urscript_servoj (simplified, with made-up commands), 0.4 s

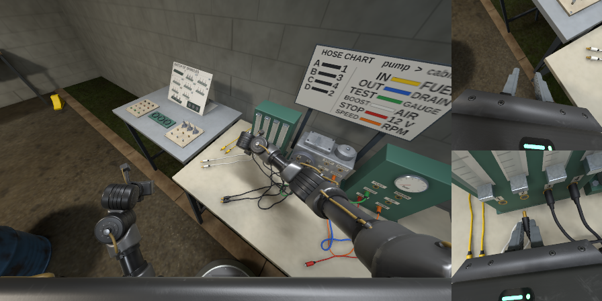R joints 49 5 -50 58 -18 -82 95, 711 -167 73, 47 -37 -80, -62 -79 0, 13. L joints -1 -10 26 134 -31 -90 11, 451 343 140, 62 18 -77, 18 -98 -8, 31. Torso joints 874. Base. Head 0 48. Camera 129 0 718, 67 0 -74, 0 -100 0
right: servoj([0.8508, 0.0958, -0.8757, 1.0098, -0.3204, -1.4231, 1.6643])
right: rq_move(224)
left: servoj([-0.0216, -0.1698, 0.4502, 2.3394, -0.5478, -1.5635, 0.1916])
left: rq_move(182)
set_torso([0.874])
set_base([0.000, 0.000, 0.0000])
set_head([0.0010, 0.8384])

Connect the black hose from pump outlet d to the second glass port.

right: servoj([0.8771, 0.1058, -0.8614, 0.9449, -0.3198, -1.3635, 1.6353])
right: rq_move(254)
left: servoj([-0.0213, -0.1699, 0.4507, 2.3386, -0.5473, -1.5631, 0.1908])
set_base([0.000, 0.000, -0.0002])
